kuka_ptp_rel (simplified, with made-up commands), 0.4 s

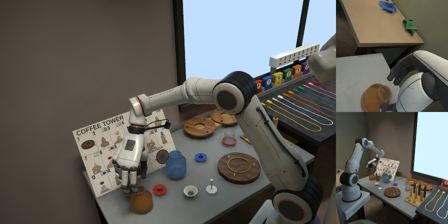R joints -4 30 88 9 92 -146, 585 161 131, -1 0 -100, -34 94 0, 60, tips 21 26 176, 34 107 178, 9 107 178, -14 57 94, -30 55 85. Torso joints 396. Base. Camera -84 663 935, 59 -62 -52, -75 -66 -7

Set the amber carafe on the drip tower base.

PTP_REL {A1 -0.28, A2 1.14, A3 1.47, A4 1.64, A5 -2.89, A6 -0.24}
GRIP(60.7)
